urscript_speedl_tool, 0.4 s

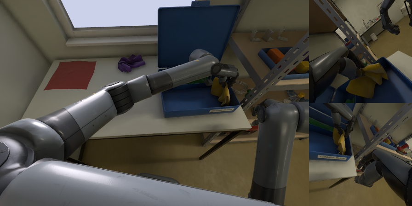R 400 461 238, 0 100 0, 52 0 86, 24, tips 17 27 123, 25 67 125, 6 68 125, -14 67 121. L 349 477 425, 36 93 3, -93 36 -7, 0, tips 16 -36 125, 24 -52 125, 6 -52 126, -13 -48 121. Base. Head 10 56. Camera 1396, 0 83 56, 100 0 0

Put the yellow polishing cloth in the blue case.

speedl(in_tool([0.000, 0.000, 0.000, 0.00, 0.00, 0.00]), a=5) # right
rq_move(191) # right
set_thumb([0.000, 0.000, 0.000]) # right
set_index([0.000, 0.000, 0.000]) # right
set_middle([0.000, 0.000, 0.000]) # right
set_ring([0.000, 0.000, 0.000]) # right
speedl(in_tool([0.002, 0.059, 0.009, 0.08, 0.00, -0.01]), a=5) # left
rq_move(255) # left
set_thumb([0.000, 0.000, 0.000]) # left
set_index([0.000, 0.000, 0.000]) # left
set_middle([0.000, 0.000, 0.000]) # left
set_ring([0.000, 0.000, 0.000]) # left
set_base([0.000, 0.000, 0.000])
set_head([0.00, 0.00])
